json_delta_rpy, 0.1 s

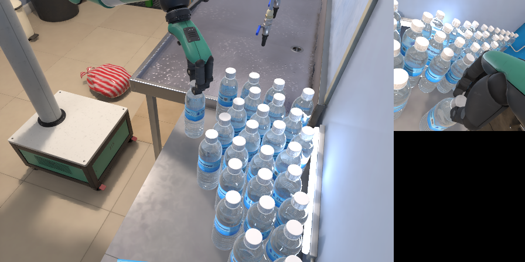R 852 -251 212, -1 0 -100, 71 -71 -1, 20, tips 22 37 153, 30 77 154, 5 78 154. Camera 1055 -867 724, -21 64 -74, 95 33 2

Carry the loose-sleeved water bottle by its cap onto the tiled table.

{"arm": {"position": {"x": 0.2, "y": 0.1, "z": -0.9}, "grip": 0.04}}
